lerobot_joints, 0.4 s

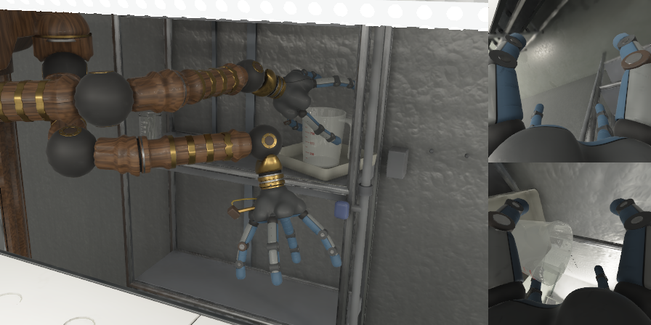R joints -12 95 -93 69 53 -29 91, 761 516 1603, 47 80 -37, 74 -12 66, 190, tips 0 -105 179, 104 0 179, 0 105 179, -110 0 179. L joints -51 77 88 94 -55 -86 -31, 818 112 1322, 32 -21 -92, -94 -22 -27, 195, tips 0 110 179, 110 0 179, 0 -110 179, -110 0 179. Torso joints 701. Camera 1193 -909 1916, -41 86 -31, 90 43 2
{"right_j1.pos": -11.6, "right_j2.pos": 94.7, "right_j3.pos": -92.7, "right_j4.pos": 68.6, "right_j5.pos": 53.2, "right_j6.pos": -28.9, "right_j7.pos": 90.6, "right_grip.pos": 97, "right_thumb_x.pos": 0.0, "right_thumb_y.pos": -104.9, "right_thumb_z.pos": 178.8, "right_index_x.pos": 104.4, "right_index_y.pos": -0.1, "right_index_z.pos": 178.8, "right_middle_x.pos": -0.1, "right_middle_y.pos": 104.6, "right_middle_z.pos": 178.9, "right_ring_x.pos": -109.7, "right_ring_y.pos": 0.1, "right_ring_z.pos": 178.5, "left_j1.pos": -51.4, "left_j2.pos": 77.0, "left_j3.pos": 88.5, "left_j4.pos": 93.5, "left_j5.pos": -55.3, "left_j6.pos": -86.3, "left_j7.pos": -30.8, "left_grip.pos": 100, "left_thumb_x.pos": 0.0, "left_thumb_y.pos": 109.8, "left_thumb_z.pos": 178.8, "left_index_x.pos": 109.8, "left_index_y.pos": 0.0, "left_index_z.pos": 178.8, "left_middle_x.pos": 0.0, "left_middle_y.pos": -109.8, "left_middle_z.pos": 178.8, "left_ring_x.pos": -109.8, "left_ring_y.pos": 0.0, "left_ring_z.pos": 178.8, "t1.pos": 701.4}

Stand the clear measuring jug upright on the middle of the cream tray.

{"right_j1.pos": -8.7, "right_j2.pos": 94.9, "right_j3.pos": -91.3, "right_j4.pos": 73.7, "right_j5.pos": 51.1, "right_j6.pos": -31.1, "right_j7.pos": 92.7, "right_grip.pos": 97, "right_thumb_x.pos": 0.0, "right_thumb_y.pos": -104.8, "right_thumb_z.pos": 178.5, "right_index_x.pos": 104.7, "right_index_y.pos": -0.1, "right_index_z.pos": 178.7, "right_middle_x.pos": -0.1, "right_middle_y.pos": 104.3, "right_middle_z.pos": 178.3, "right_ring_x.pos": -109.7, "right_ring_y.pos": 0.7, "right_ring_z.pos": 178.5, "left_j1.pos": -51.4, "left_j2.pos": 77.0, "left_j3.pos": 88.5, "left_j4.pos": 93.5, "left_j5.pos": -55.3, "left_j6.pos": -86.3, "left_j7.pos": -30.7, "left_grip.pos": 100, "left_thumb_x.pos": 0.0, "left_thumb_y.pos": 109.8, "left_thumb_z.pos": 178.8, "left_index_x.pos": 109.9, "left_index_y.pos": 0.0, "left_index_z.pos": 178.8, "left_middle_x.pos": 0.0, "left_middle_y.pos": -109.9, "left_middle_z.pos": 178.8, "left_ring_x.pos": -109.9, "left_ring_y.pos": 0.0, "left_ring_z.pos": 178.8, "t1.pos": 701.4}
